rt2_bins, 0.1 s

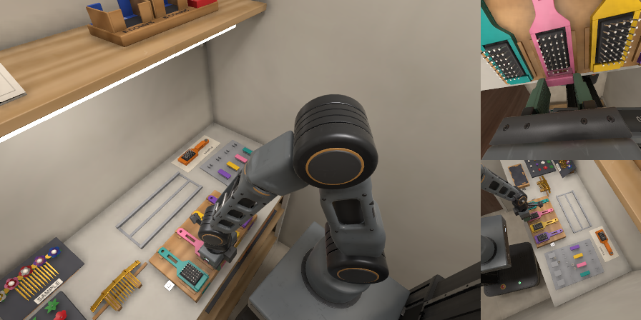R 312 170 68, 0 0 -100, 17 -99 0, 42. Base. Camera 89 321 759, 47 -49 -73, -71 -70 1

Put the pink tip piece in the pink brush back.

0 128 128 127 128 128 128 169 128 128 128
